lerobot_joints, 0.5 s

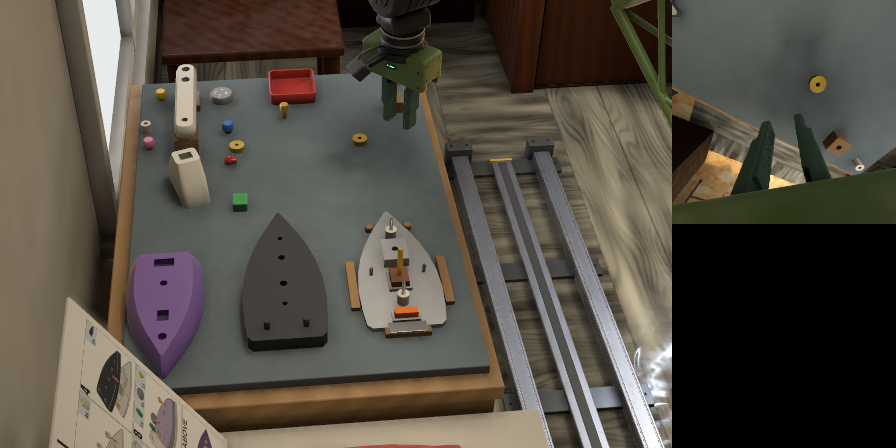R joints 16 47 86 0 47 -109, 932 -245 62, 0 0 -100, 100 7 0, 27. Torso joints 586. Base. Camera 49 839 1054, 52 -55 -65, -73 -68 0
{"j1.pos": 15.7, "j2.pos": 47.0, "j3.pos": 85.7, "j4.pos": -0.2, "j5.pos": 47.4, "j6.pos": -109.3, "grip.pos": 26, "t1.pos": 585.7, "forward.pos": 0.0, "left.pos": 0.0, "turn_left.pos": 0.0}

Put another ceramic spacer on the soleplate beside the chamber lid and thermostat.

{"j1.pos": 15.6, "j2.pos": 47.0, "j3.pos": 85.8, "j4.pos": -0.2, "j5.pos": 47.3, "j6.pos": -109.3, "grip.pos": 26, "t1.pos": 585.8, "forward.pos": 52.6, "left.pos": -46.6, "turn_left.pos": -0.5}
